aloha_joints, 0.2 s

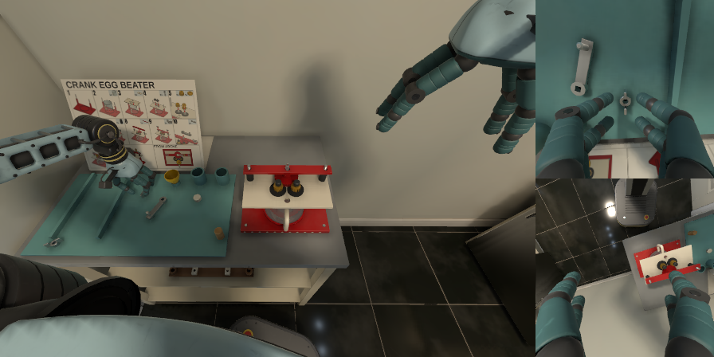R joints 152 29 -120 93 -38 95 142, 403 -118 420, 0 0 -100, 0 100 0, 112, tips 19 -66 131, 19 66 131, -19 66 131, -19 -66 131. L joints 95 91 -114 92 -90 70 104, 383 529 46, 0 -1 -100, -21 98 -1, 29, tips 19 22 131, 19 -22 131, -19 -23 131, -19 23 131. Torso joints 731. Base. Camera 125 25 585, 60 19 -78, 30 -95 0
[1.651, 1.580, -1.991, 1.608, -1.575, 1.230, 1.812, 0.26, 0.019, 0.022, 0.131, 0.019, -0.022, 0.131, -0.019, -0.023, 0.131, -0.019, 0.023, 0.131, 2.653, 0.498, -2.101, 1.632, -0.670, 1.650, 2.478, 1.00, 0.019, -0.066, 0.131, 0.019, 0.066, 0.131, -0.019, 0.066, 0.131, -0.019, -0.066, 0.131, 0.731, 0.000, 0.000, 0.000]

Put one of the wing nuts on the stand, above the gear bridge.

[1.627, 1.576, -2.009, 1.614, -1.589, 1.183, 1.844, 0.17, 0.019, 0.018, 0.131, 0.019, -0.017, 0.131, -0.019, -0.019, 0.131, -0.019, 0.018, 0.131, 2.653, 0.498, -2.101, 1.632, -0.670, 1.650, 2.478, 1.00, 0.019, -0.066, 0.131, 0.019, 0.066, 0.131, -0.019, 0.066, 0.131, -0.019, -0.066, 0.131, 0.731, 0.000, 0.000, 0.000]
